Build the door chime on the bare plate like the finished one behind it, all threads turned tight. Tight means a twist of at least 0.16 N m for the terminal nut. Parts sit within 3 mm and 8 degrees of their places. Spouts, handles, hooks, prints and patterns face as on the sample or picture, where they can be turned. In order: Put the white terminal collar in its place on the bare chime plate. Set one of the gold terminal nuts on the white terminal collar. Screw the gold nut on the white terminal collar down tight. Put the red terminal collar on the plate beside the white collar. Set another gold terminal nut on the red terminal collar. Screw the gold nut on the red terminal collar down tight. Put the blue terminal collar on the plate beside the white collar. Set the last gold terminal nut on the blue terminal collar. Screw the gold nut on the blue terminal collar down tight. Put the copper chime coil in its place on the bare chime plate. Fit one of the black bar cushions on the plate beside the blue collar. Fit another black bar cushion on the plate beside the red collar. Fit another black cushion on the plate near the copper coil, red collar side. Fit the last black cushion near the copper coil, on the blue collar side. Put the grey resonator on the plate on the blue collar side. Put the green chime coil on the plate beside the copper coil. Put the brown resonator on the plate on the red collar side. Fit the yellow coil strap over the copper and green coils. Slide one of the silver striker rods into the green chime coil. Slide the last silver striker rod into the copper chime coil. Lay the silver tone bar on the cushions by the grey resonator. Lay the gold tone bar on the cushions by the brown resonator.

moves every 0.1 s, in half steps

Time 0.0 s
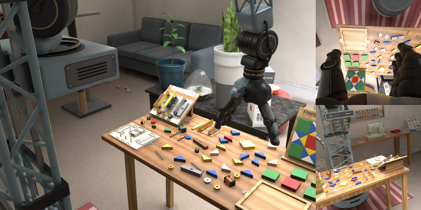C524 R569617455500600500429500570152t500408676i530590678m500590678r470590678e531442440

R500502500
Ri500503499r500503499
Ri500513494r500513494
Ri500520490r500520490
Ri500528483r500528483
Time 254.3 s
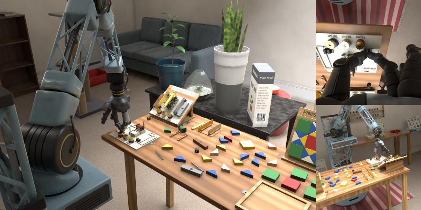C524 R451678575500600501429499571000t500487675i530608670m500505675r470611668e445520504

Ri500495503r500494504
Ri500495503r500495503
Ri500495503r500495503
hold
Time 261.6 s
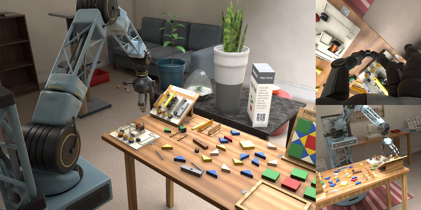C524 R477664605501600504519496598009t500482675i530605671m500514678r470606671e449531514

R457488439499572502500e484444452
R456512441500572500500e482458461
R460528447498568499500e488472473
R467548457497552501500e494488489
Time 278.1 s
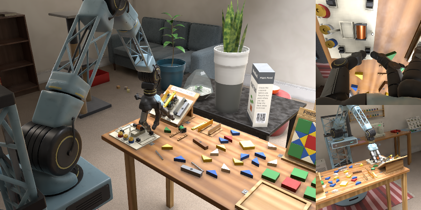C524 R489676569500600500570500571009t500483676i530624658m500515678r470624657e459521500

Rt500505500m500495500
Rt500505500m500495500
Rt500505500m500495500
Rt500501500m500499500
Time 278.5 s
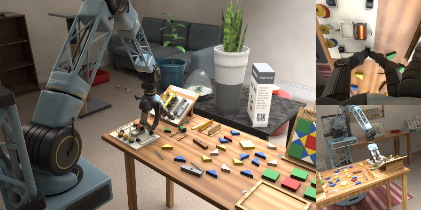C524 R489676569500600500570500571000t500488676i530624657m500509678r470624657e459521500

Rt500504499i500498502m500494498r500499501
Rt500505498i500494505m500492497r500494505
Ri500493506m500492497r500491507
R500510500t500503499i500493506m500496498
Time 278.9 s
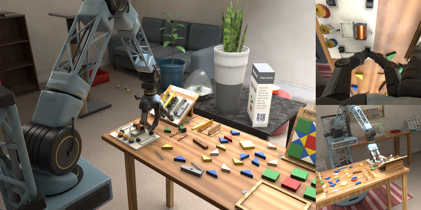C524 R489676569500600500570500571000t500489676i530619662m500508678r470617663e459521500

R500520500i500494505m500496498r500494505
R500526500i500497502r500494504
R500526500t500504499i500500499m500494498r500496503
R500528500t500505498i500499500m500492497
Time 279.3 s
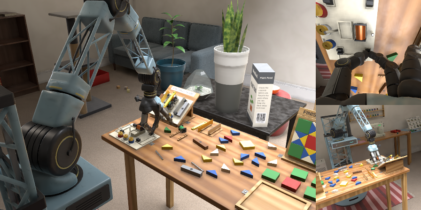C524 R489678569500600500570500571000t500489676i530612668m500508678r470611667e459522501

R500534500i500501500r500495503
R500538500i500501499
R500542500r500495503
Ri500498501r500495503
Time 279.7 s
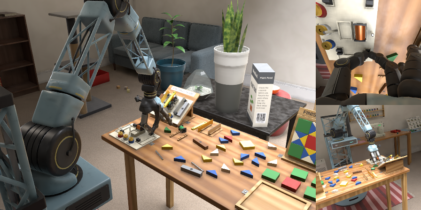C524 R489679569500600500570500571000t500489675i530611668m500508677r470606670e460523502

Ri500495503r500495503
hold
Ri500495503r500497501
Ri500496502
R498532499i500496502r500498501
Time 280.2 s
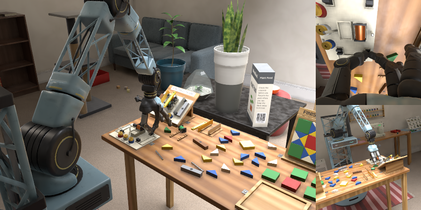C524 R489679569500600500570500571000t500489674i530605671m500508677r470601673e460523502

R498520499
R498508499i500496502
R498498499
R500490500t500503499i500500499m500494498r500502499
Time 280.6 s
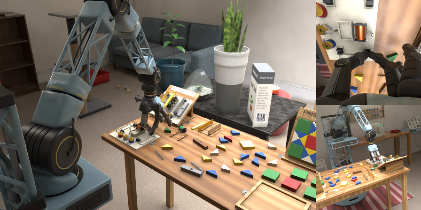C524 R489678569500600500570500571000t500489675i530601674m500508678r470600674e459522501

R500482500t500497500i500511493m500502499r500512493
R500480500t500490500i500516490m500511500r500521486
Rt500488501i500517489m500513501r500521485
Ri500512491
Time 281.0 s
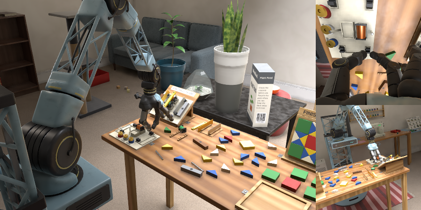C524 R489675569500600500570500571011t500482676i530615665m500516678r470619662e458520499

Rt500494500i500510493
Rm500502500r500502498
R502500496t500499500
R510492483t500497500m500503500
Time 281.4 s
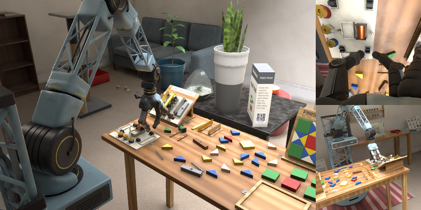C524 R489675569500600500570500571021t500476676i530624657m500521678r470624657e459520499

R521484463t500497500m500503500
R539486432502498501500
R552498407502492501500
R562504389503490499500
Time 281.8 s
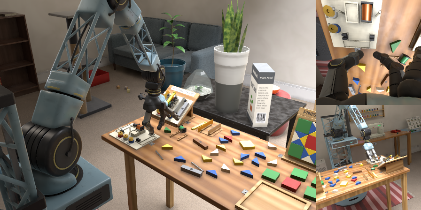C524 R496672557500600501569499573027t500474676i530624657m500524678r470625657e462515491

R562506383501492498500
R562506383501494498500
R564506384501492498500
R564506384501492498500
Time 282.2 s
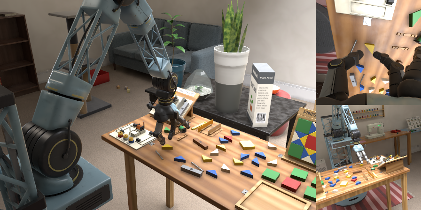C524 R507673537501600502565497576027t500474676i530624657m500524678r470625657e469510479

R562506383501492498500
R562506383501492498500
R564506384501492498500
R562506390501492498500
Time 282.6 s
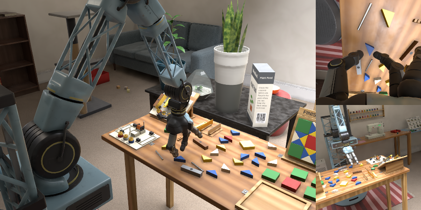C524 R521673510502600504560495580027t500474676i530624657m500524678r470625657e477508465

R555508400501492498500
R540514424
R529516449
R512514477
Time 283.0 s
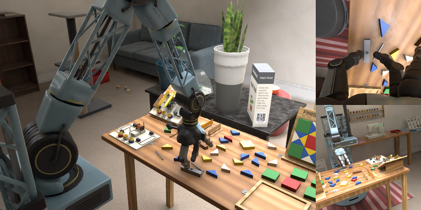C524 R529675495503600505557494582027t500473676i530624657m500524678r470625657e483508456

hold
R500502500
hold
hold
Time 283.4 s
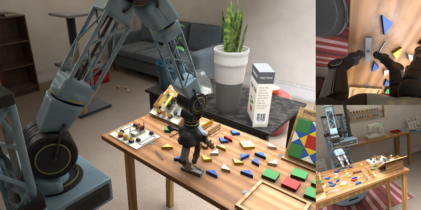C524 R530676493503600505557495582027t500473676i530624657m500524678r470625657e484508456

hold
R499516502
R499530502
R500538500
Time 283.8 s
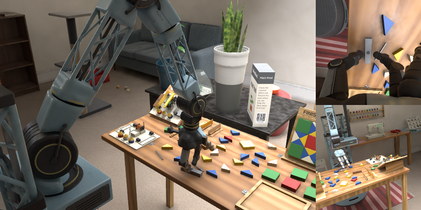C524 R530679494503600505557495582027t500473676i530624657m500524678r470625657e486509457

R500532500
R500520500
hold
hold
